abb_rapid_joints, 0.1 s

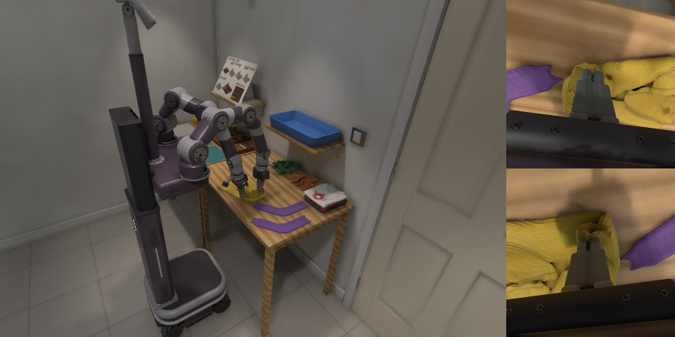R joints -10 48 34 76 1 25 -172, 460 -116 59, -5 0 -100, 1 -100 0, 3. L joints -53 35 59 63 -34 19 85, 345 -117 59, 22 0 -98, -1 100 0, 2. Torso joints 764. Base. Camera -306 -1193 951, 48 72 -50, 84 -54 2
T_ROB_R: MoveAbsJ [-10.1,48.5,33.6,75.7,1.4,24.7,-171.7], vmax, fine, tool0;
T_ROB_R: g_MoveTo 3.1;
T_ROB_L: MoveAbsJ [-52.6,34.8,58.9,63.1,-33.6,18.6,84.6], vmax, fine, tool0;
T_ROB_L: g_MoveTo 2.3;
Set_torso [764.3];
Set_base [0.0,0.0,0.0];

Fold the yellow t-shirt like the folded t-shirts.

T_ROB_R: MoveAbsJ [-9.7,48.4,33.7,75.8,1.6,24.7,-171.7], vmax, fine, tool0;
T_ROB_R: g_MoveTo 0.3;
T_ROB_L: MoveAbsJ [-52.8,35.4,58.5,62.7,-33.3,18.8,84.6], vmax, fine, tool0;
T_ROB_L: g_MoveTo 3.8;
